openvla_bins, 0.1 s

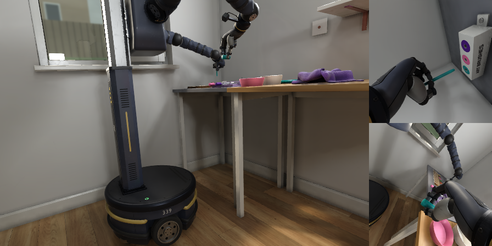R 204 -331 1047, -6 88 46, -37 -45 81, 14, tips 15 31 124, 24 61 125, 6 60 126, -10 43 56, -22 42 51. L 268 -464 1795, -30 17 94, -95 8 -31, 0, tips 18 -36 106, 19 -53 108, 7 -45 65, -10 -42 58, -22 -41 52. Base. Camera 807, -6 -98 -17

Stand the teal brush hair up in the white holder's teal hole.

128 128 128 128 128 128 0 128 128 128 128 128 128 128 128 128 128 128 128 128 128 128 125 132 138 131 125 126 1 128 128 128 128 128 128 128 128 128 128 128 128 128 128 128 128 128 128
